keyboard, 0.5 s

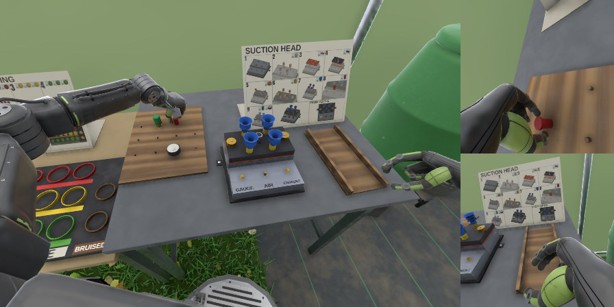R 420 408 275, -71 70 9, 10 -2 99, 37, tips 15 21 124, 23 73 125, 7 73 125, -10 40 66, -21 39 59. L -217 473 597, -26 95 17, -58 -1 -81, 15, tips 15 -26 124, 15 -68 125, 6 -43 74, -10 -40 66, -22 -39 60. Base. Head 10 49. Camera 512, 0 75 66, 100 0 0

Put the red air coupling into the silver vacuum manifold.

L> f6 x6 thumb 0 -5 0 index 0 4 0
